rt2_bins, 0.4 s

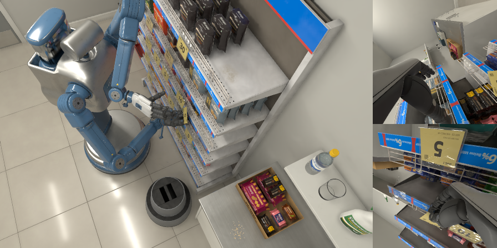R 644 12 944, 41 -26 88, 79 58 -20, 0, tips 22 58 177, 34 73 178, 9 77 178, -14 61 80, -31 59 72. L 573 -77 1252, 73 65 -20, -67 74 -5, 136, tips 21 16 175, 30 -148 177, 6 -149 178, -18 -150 173, -40 -147 146. Camera 881 -805 2550, -12 44 -89, 94 33 4

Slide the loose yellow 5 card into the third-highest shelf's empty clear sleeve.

0 127 129 128 128 128 128 254 128 128 128 128 128 128 128 128 128 128 128 128 128 128 128 128 128 128 128 128 128 0 128 128 128 128 128 128 128 128 128 128 128 128 128 128 128
